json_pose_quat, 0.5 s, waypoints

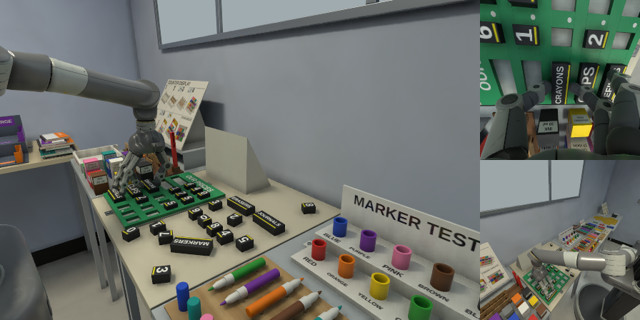R 531 432 891, -7 2 -100, -99 13 7, 32, tips 0 -28 176, 30 94 176, 0 27 178, -30 99 175. Base. Camera 152 -437 1253, 64 70 -32, 73 -68 -3
{"arm": {"position": [0.531, 0.432, 0.891], "rotation": [0.019, 0.660, -0.750, -0.033], "gripper": 0.032, "thumb": [0.000, -0.028, 0.176], "index": [0.030, 0.094, 0.176], "middle": [0.000, 0.027, 0.178], "ring": [-0.030, 0.099, 0.175]}, "base": [0.000, 0.000, 0.000]}

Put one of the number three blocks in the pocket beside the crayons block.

{"arm": {"position": [0.539, 0.410, 0.914], "rotation": [0.021, 0.716, -0.698, -0.031], "gripper": 0.038, "thumb": [0.000, -0.032, 0.176], "index": [0.030, 0.112, 0.167], "middle": [0.000, 0.030, 0.178], "ring": [-0.030, 0.119, 0.162]}}
